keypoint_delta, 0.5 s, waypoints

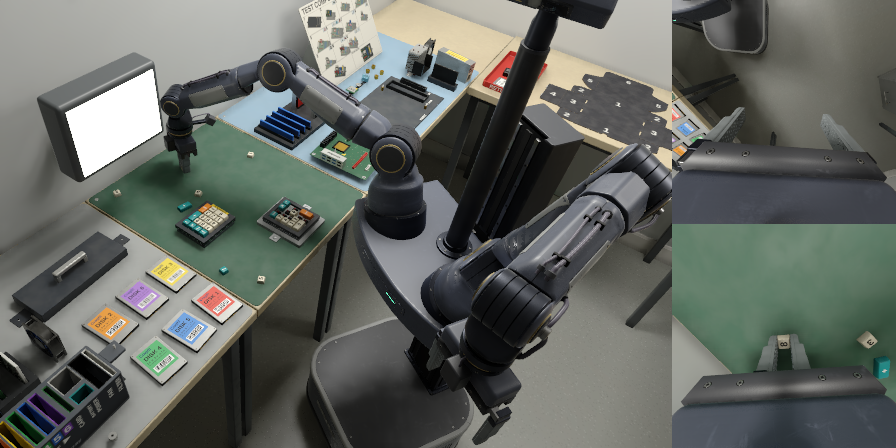R -326 1041 1207, 0 100 1, 54 0 -84, 17. L 255 696 354, 0 100 0, 42 0 -91, 110. Base. Camera 1054, 8 71 70, 99 -11 0

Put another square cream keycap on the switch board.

R520452489501500496497500505 L500500500500500500500500500 B500500500
